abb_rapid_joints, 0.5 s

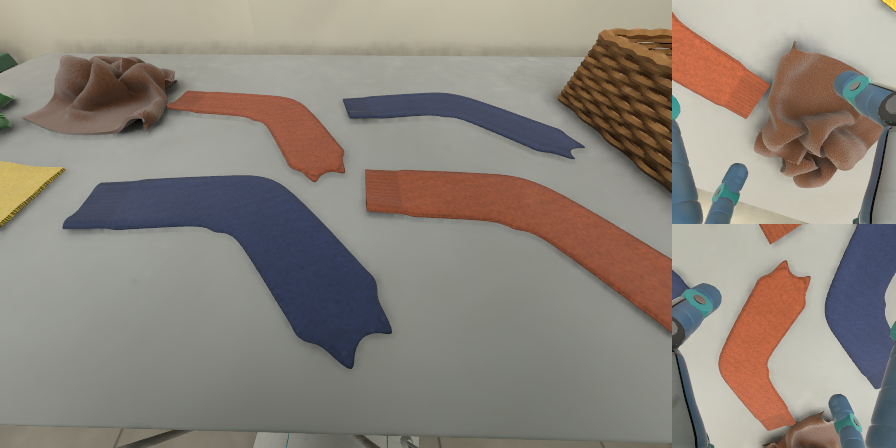R joints 96 11 -67 72 90 -96 -31, 434 71 203, 0 0 -100, -35 94 0, 105, tips 0 -59 123, 94 0 110, 0 59 124, -94 0 110. L joints 67 68 -52 88 88 -99 24, 505 385 191, -1 0 -100, -99 16 1, 85, tips 0 50 123, 94 0 110, 0 -48 123, -94 0 110. Torso joints 417. Base. Head 9 52. Camera 152 11 222, 61 9 -78, 15 -99 0
T_ROB_R: MoveAbsJ [95.8,10.8,-66.6,71.7,89.9,-96.3,-30.8], vmax, fine, tool0;
T_ROB_R: g_MoveTo 104.6;
T_ROB_R: Set_thumb [0.0,-58.9,123.4];
T_ROB_R: Set_index [94.4,0.0,110.2];
T_ROB_R: Set_middle [0.0,59.1,123.8];
T_ROB_R: Set_ring [-94.4,0.0,110.2];
T_ROB_L: MoveAbsJ [67.4,68.0,-51.6,87.9,88.3,-99.1,24.4], vmax, fine, tool0;
T_ROB_L: g_MoveTo 85.0;
T_ROB_L: Set_thumb [0.0,50.1,123.4];
T_ROB_L: Set_index [94.2,0.0,110.4];
T_ROB_L: Set_middle [0.0,-48.3,123.4];
T_ROB_L: Set_ring [-94.2,0.0,110.4];
Set_torso [416.5];
Set_base [0.0,0.0,0.0];
Set_head [8.6,51.6];

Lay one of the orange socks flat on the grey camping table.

T_ROB_R: MoveAbsJ [93.5,8.9,-68.5,70.0,87.5,-93.9,-35.9], vmax, fine, tool0;
T_ROB_R: g_MoveTo 98.0;
T_ROB_R: Set_thumb [0.0,-54.4,123.8];
T_ROB_R: Set_index [94.9,0.0,109.8];
T_ROB_R: Set_middle [0.0,53.6,124.3];
T_ROB_R: Set_ring [-94.9,0.0,109.8];
T_ROB_L: MoveAbsJ [67.3,63.4,-53.4,81.3,85.3,-96.8,1.6], vmax, fine, tool0;
T_ROB_L: g_MoveTo 75.5;
T_ROB_L: Set_thumb [0.0,46.0,123.4];
T_ROB_L: Set_index [95.2,0.0,109.4];
T_ROB_L: Set_middle [0.0,-45.9,122.9];
T_ROB_L: Set_ring [-95.2,0.0,109.4];
Set_head [8.7,51.6];
